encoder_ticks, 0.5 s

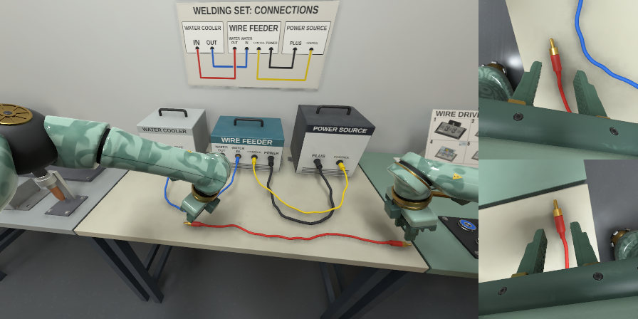R joints 107 65 -116 102 -139 105 -78, 460 -454 78, -5 -37 -93, -99 11 1, 32. L joints 111 15 -121 96 112 -93 169, 516 128 79, 20 33 -92, 86 -50 1, 43. Torso joints 295. Base. Camera 171 0 526, 81 0 -59, 0 -100 0
3270,2790,729,3209,466,3243,1160,32,3313,2221,672,3141,3318,984,3967,43,295,0,0,2048

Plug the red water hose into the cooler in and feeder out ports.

3169,2771,737,3150,470,3136,1210,32,3228,2216,645,3079,3241,1034,3964,40,295,0,0,2048
